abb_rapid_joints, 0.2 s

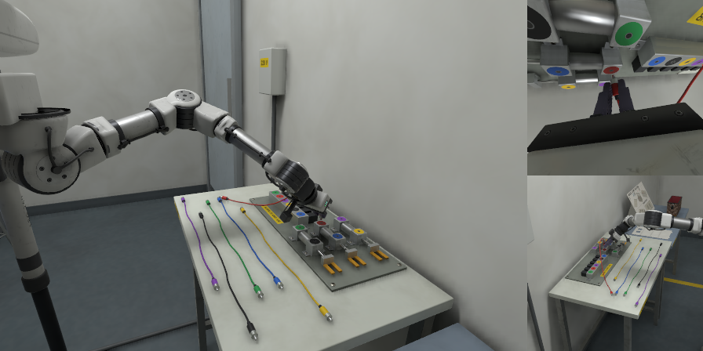R joints -33 105 115 95 -55 -67 -102, 909 -14 932, 63 31 -71, -43 90 1, 12. Torso joints 675. Base. Camera 431 -699 1335, 37 87 -33, 92 -38 1
MoveAbsJ [-33.3,105.3,114.9,94.9,-55.0,-66.6,-101.9], vmax, fine, tool0;
g_MoveTo 12.2;
Set_torso [674.7];
Set_base [0.0,0.0,0.0];

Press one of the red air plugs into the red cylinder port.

MoveAbsJ [-32.5,104.3,115.2,93.7,-55.1,-66.6,-101.4], vmax, fine, tool0;
g_MoveTo 0.0;
Set_base [0.0,0.2,0.0];
